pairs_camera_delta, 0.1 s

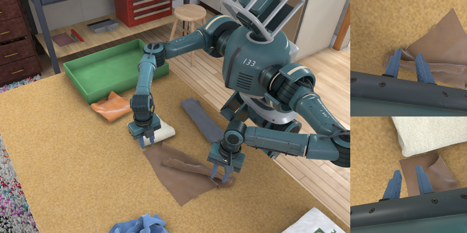R -108 103 1261, 4 70 71, 86 -38 33, 30. L 150 206 1124, -16 75 64, -92 -34 17, 30. Base. Camera 999, 1 -73 -69

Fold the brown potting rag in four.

R: position x=+0 y=+0 z=+0 | L: position x=-23 y=+5 z=-10 rotation rx=+1.1 ry=-5.0 rz=-7.1 | base forward=+0 left=+0 turn_left=+0.0
